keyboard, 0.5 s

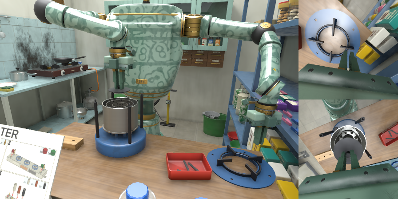R -122 185 760, 0 100 0, 92 0 -39, 14. L 429 362 638, -1 100 -3, 99 1 13, 8. Base. Camera 463, 1 30 95, 100 -2 0

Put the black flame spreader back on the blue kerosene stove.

R> f1 x8 L> d8 f3 s2
